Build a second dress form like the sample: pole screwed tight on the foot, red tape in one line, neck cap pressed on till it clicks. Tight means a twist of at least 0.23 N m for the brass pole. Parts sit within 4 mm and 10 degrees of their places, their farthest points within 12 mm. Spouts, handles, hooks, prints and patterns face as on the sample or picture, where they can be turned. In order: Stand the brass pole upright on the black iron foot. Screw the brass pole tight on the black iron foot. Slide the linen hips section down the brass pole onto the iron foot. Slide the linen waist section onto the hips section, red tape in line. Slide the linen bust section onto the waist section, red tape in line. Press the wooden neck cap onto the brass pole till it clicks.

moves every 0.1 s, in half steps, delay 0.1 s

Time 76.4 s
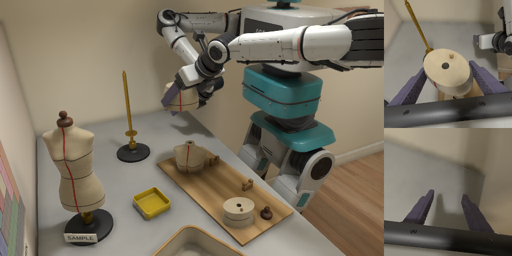C528 R485633543452567557577501564064e475543549 L483584470455570555577499564097e569524384

R506502515502500499500 L445442573e433456554
L442444572503498501500e437462559
R500500500 L439446571e440468560
L437446570501498502500e439476564
L431450565
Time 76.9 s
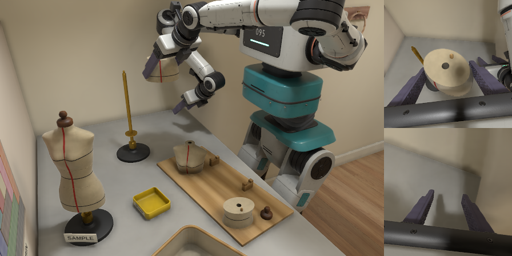C528 R486633545452567557577500564064e475544549 L467569490455570555576498565097e551514401

L426454559499500503500
L426460548
L435466536499500503500
L451476523
L468486512
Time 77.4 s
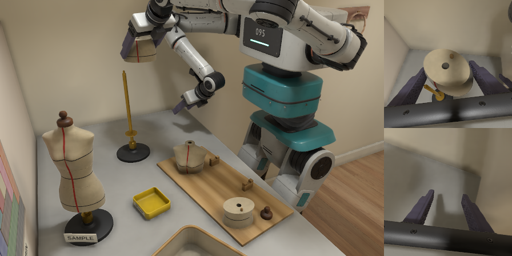C528 R485633545452567557577500564064e475544549 L449559502455571554576499565097e538514418

L484494504501502502500
hold
L500500500500500500500
hold
L499500498
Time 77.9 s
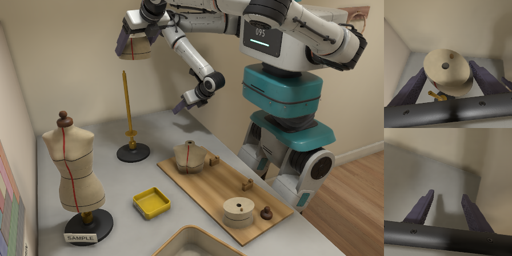C528 R485633545452567557577500564064e475544549 L447558503455571554577500564097e537515420

L496502489
L489504478
L481508467
L475510458
L474512456
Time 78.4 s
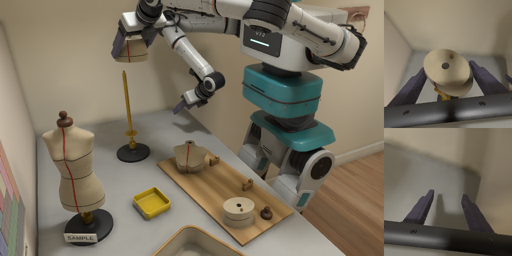C528 R485633545452567557577500564064e475544549 L443560496455571554577500564097e536519418

L478512459
L485516472
L489518483
L495520493
L499518498
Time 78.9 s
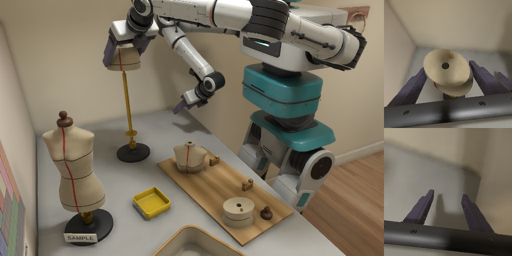C528 R485633545452567557577500564064e475544549 L439564489455571555577500564097e535523416

L502518499
L500518500
L500514500
L500512500
L500508500
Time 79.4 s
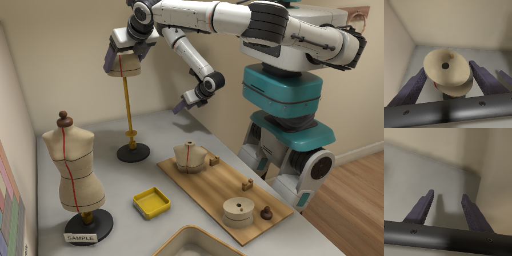C528 R485633545452567557577500564064e475544549 L439569489455571554577500564097e535525415

L500504500
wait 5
L502498499
hold
hold
hold
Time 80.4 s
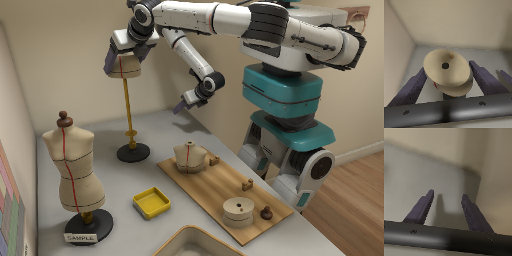C528 R485633545452567557577500564064e475544549 L439569489455571554577500564097e535525415

L501508502
L501520502
L502538499
L502552499501500497500
L502564499
L502572499e495524498
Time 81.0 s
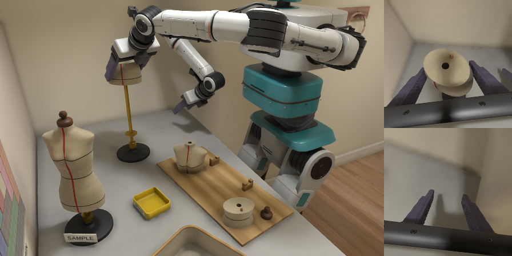C528 R485633545452567557577500564064e475544549 L439578489455571555577499564097e534530413

L502574499e495526498
L503574501
L503576501
R500500500 L503576501
L502576499
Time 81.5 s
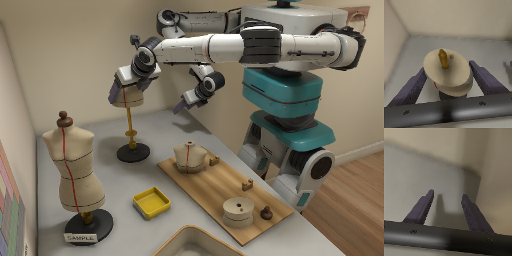C528 R485633545452567557577500564064e475544549 L439599489455570555577499564097e533540413

L502574499
L502570499
L503566501
L503556501
L502542499
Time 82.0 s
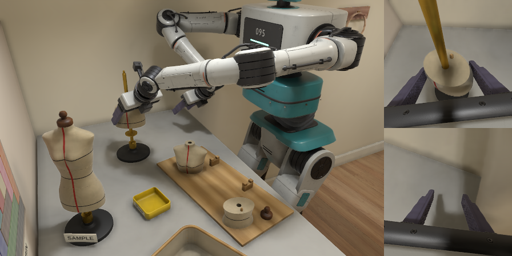C528 R485633545452567557577500564064e475544549 L439618489455570555577499564097e532550414

L503528501
L503518501
L502512499
hold
L503502501
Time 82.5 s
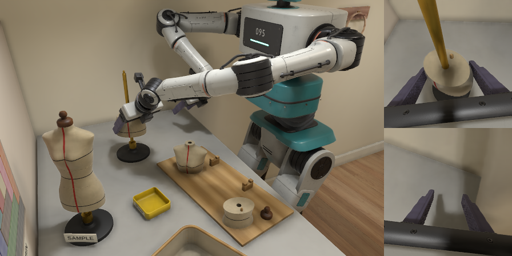C528 R485633545452567557577500564064e475544549 L439623489455571555577499564097e531553415

hold
hold
L503502501499500498525
hold
hold
hold
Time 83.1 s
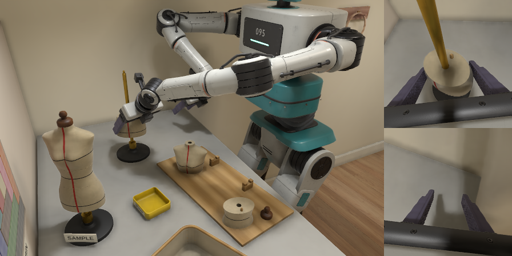C528 R485633545452567557577500564064e475544549 L440624489455571554577499564105e531553415

hold
hold
L501496497
L505488492
L512474482
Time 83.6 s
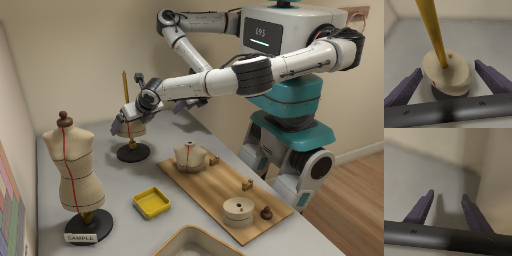C528 R485633545452567557577500564064e475544549 L440623489455571554577499564122e532552414

L520458475
L526448468
L529442465500504500500
L530446467497508499461
L529456469497516499500
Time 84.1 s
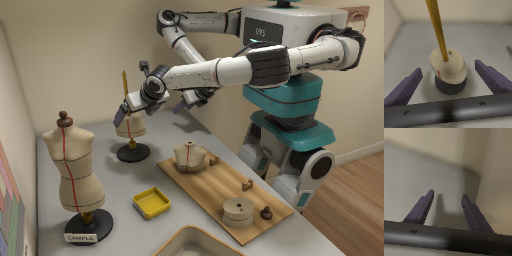C528 R485633545452567557577500564064e475544549 L447609480457571555578500562122e538543404

L528468472495524498500
L528480472494530496500
L530488471495534498500
L536494467495536498500
L542496458495536498500
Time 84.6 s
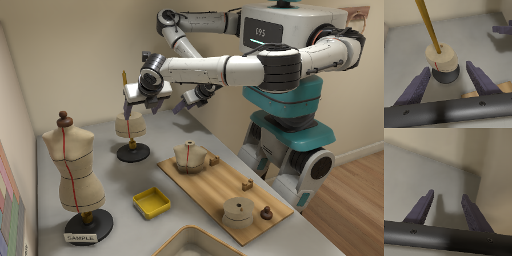C528 R485633545452567557577500564064e475544549 L456604472474575561592501538083e542546400

L548498451495536498500
L552500446496536500500
Re500498500 L555504442496536500500e515498483
L559508436496536500500
L561510431494536500500
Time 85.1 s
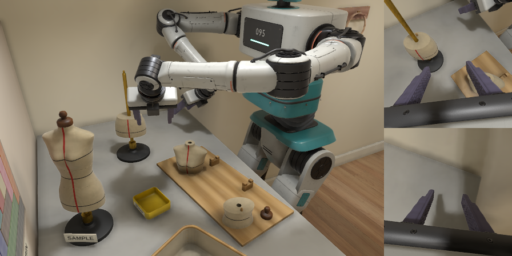C528 R485633545452567557577500564064e475543549 L471604456496578563600501505083e546547396

L564512428496536500500
L568514426496536500500
L570518426496536500500
L569520424496538500500
L568520422496538500500
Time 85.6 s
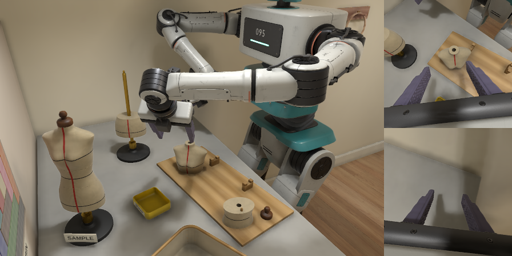C528 R485633545452567557577500564064e475543549 L489608436516580557596502471083e553549390

L569522424496536500500e519498484
L568524426496536500500e520496486
L565524430496536500500
L563528430496536500500
L560530434496536501500
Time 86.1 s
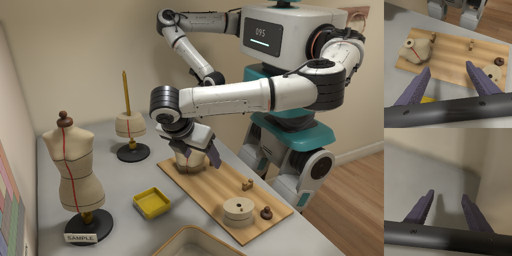C528 R485633545452567557577500564064e475543549 L507615416534582546580501440083e559549386

L554530440496538501500
L551530448494538502500
L545532455495536504500
L539532461497536503500
L531532469497534503500
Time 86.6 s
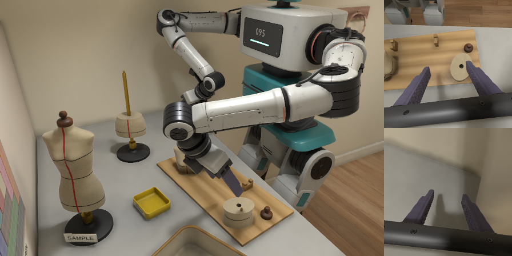C528 R485633545452567557577500564064e475543549 L521623402545585529555500416083e564551383

L522528479497530503500
L516522487497524503500
L510516492497516503500
L503510497499508503500
hold
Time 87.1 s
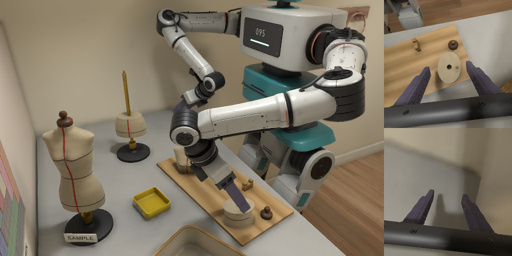C528 R485633545452567557577500564064e475543549 L525629398547586519537500407083e566552382

L500500500
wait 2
L502506499
L504516500
L509530501e502506499
L511542502e500510500
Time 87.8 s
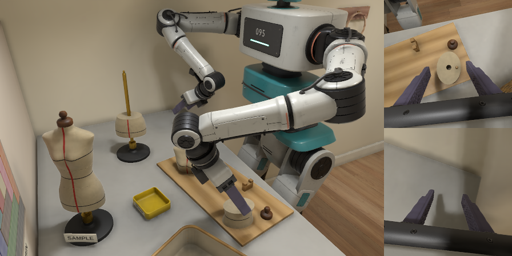C528 R485633545452567557577500564064e475543549 L526632398547586519537500407083e566553382

L514548503
L514550503
L512542504
L508530503
L505516502
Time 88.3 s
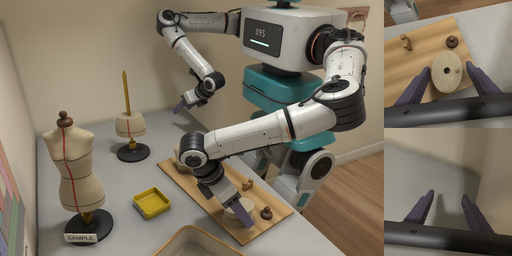C528 R485633545452567557577500564064e475543549 L529644399547586519537500407083e567558382

L503510501
hold
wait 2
L500500500500500500460
L500500500500500500460
L500500500500500500460
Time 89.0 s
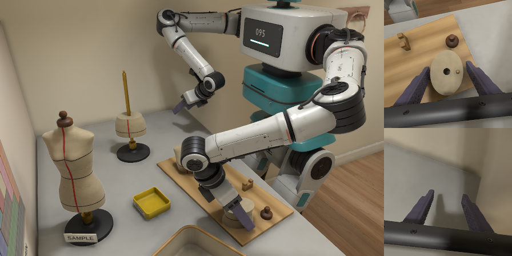C528 R485633545452567557577500564064e475543549 L529645400547586519537500407083e567558382

hold
L500500500500500500460
L500500500500500500490
L500496500500500500490
L500490500500500500490
L498478501
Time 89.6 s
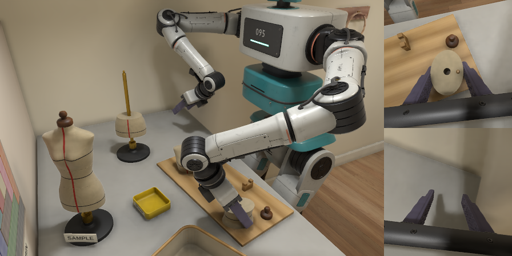C528 R485633545452567557577500564064e475543549 L529645400547586519537500407062e567558382

L499466503500496500500
L496456506500488500500
L491450510500480500500
L485450517500474500500
L480450521500468500500
